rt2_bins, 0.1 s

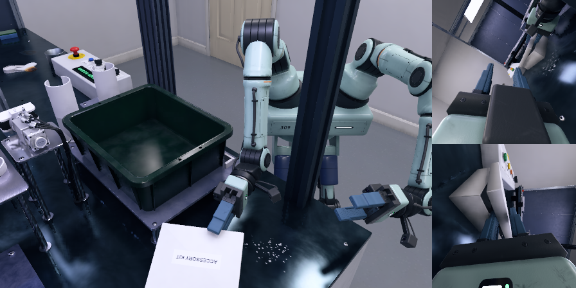R 563 -362 88, 87 -45 -21, 22 -3 98, 28. L 539 -74 135, 34 -91 23, -21 -31 -93, 46. Camera 1037 -353 679, -80 -1 -60, -1 100 -1

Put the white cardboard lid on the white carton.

0 125 129 128 128 128 128 180 128 128 128 128 128 128 131
